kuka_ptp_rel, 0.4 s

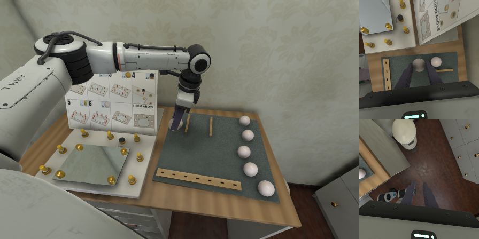R joints 76 84 -78 120 -92 89 57, 356 -384 923, 0 0 -100, -35 -94 0, 27. L joints 95 31 -100 83 90 -97 -20, 508 230 931, -8 24 -97, 94 34 0, 44. Torso joints 373. Base. Head 26 44. Camera 144 35 1346, 65 31 -70, 44 -90 0

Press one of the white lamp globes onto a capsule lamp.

R: PTP_REL {A1 0.04, A2 0.00, A3 0.04, A4 -0.01, A5 0.05, A6 0.06, A7 -0.01}
L: PTP_REL {A1 3.68, A2 9.76, A3 -0.48, A4 18.28, A5 4.92, A6 -1.86, A7 17.97}
L: GRIP(33.5)
